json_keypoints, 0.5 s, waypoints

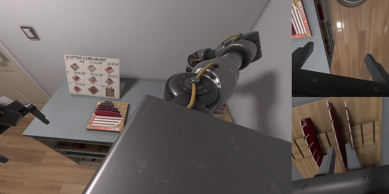R 68 -744 79, -1 0 -100, 34 -94 0, 24. L 454 -56 394, 0 0 -100, 0 100 0, 110. Base. Head -66 49. Camera 82 -71 732, 27 -60 -75, -91 -41 0
{"right": {"points": [68.3, -743.3, 198.6, 60.4, -723.1, 78.5, 75.0, -764.2, 78.6]}, "left": {"points": [453.9, -56.0, 513.6, 453.7, 9.1, 393.6, 453.8, -120.9, 393.5]}, "base": [0.0, 0.0, 0.000], "head": [-1.144, 0.855]}

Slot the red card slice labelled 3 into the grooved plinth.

{"right": {"points": [68.2, -742.8, 199.0, 64.1, -733.8, 79.0, 70.8, -752.6, 79.0]}, "left": {"points": [453.9, -56.1, 513.7, 453.8, 9.0, 393.8, 453.8, -121.0, 393.7]}, "base": [-0.1, 0.0, 0.000]}
